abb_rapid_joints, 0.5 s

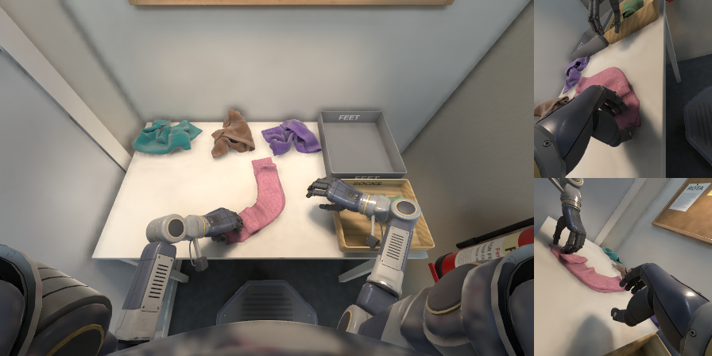R joints 49 -2 -17 89 71 -90 -93, 406 -159 883, 29 50 -82, 42 71 57, 45, tips 15 16 124, 21 77 125, 4 77 125, -12 77 121, -28 79 109. L joints -22 -21 20 108 40 -67 -60, 317 121 818, 2 -3 -100, -56 83 -4, 34, tips 15 -22 124, 21 -72 125, 4 -71 125, -13 -72 121, -28 -73 110. Torso joints 661. Base. Head 0 58. Camera 100 0 1508, 53 0 -85, 0 -100 0
T_ROB_R: MoveAbsJ [48.5,-2.2,-16.8,89.2,71.4,-90.3,-93.0], vmax, fine, tool0;
T_ROB_R: g_MoveTo 45.3;
T_ROB_R: Set_thumb [15.1,16.5,124.4];
T_ROB_R: Set_index [21.0,76.8,125.0];
T_ROB_R: Set_middle [3.9,76.7,125.3];
T_ROB_R: Set_ring [-12.4,77.1,121.5];
T_ROB_R: Set_little [-28.0,79.0,109.2];
T_ROB_L: MoveAbsJ [-21.8,-20.8,19.6,108.4,40.3,-66.8,-60.4], vmax, fine, tool0;
T_ROB_L: g_MoveTo 34.5;
T_ROB_L: Set_thumb [15.1,-22.1,124.0];
T_ROB_L: Set_index [21.3,-71.7,125.1];
T_ROB_L: Set_middle [3.9,-71.4,125.2];
T_ROB_L: Set_ring [-12.9,-72.0,121.3];
T_ROB_L: Set_little [-27.7,-73.5,109.6];
Set_torso [661.3];
Set_base [0.0,0.0,0.0];
Set_head [-0.1,58.0];

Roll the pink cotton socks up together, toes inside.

T_ROB_R: MoveAbsJ [48.5,-2.1,-16.9,89.1,71.4,-90.2,-92.9], vmax, fine, tool0;
T_ROB_R: g_MoveTo 45.5;
T_ROB_R: Set_thumb [15.1,16.6,124.4];
T_ROB_R: Set_index [20.3,76.7,125.6];
T_ROB_R: Set_middle [3.8,76.8,125.2];
T_ROB_R: Set_ring [-12.4,77.2,121.4];
T_ROB_R: Set_little [-27.9,79.0,109.1];
T_ROB_L: MoveAbsJ [-21.8,-20.9,19.4,107.4,40.5,-65.8,-61.0], vmax, fine, tool0;
T_ROB_L: g_MoveTo 33.7;
T_ROB_L: Set_thumb [15.2,-22.9,125.0];
T_ROB_L: Set_index [20.3,-70.6,126.1];
T_ROB_L: Set_little [-27.0,-73.1,109.6];
Set_base [-0.1,-0.1,0.0];
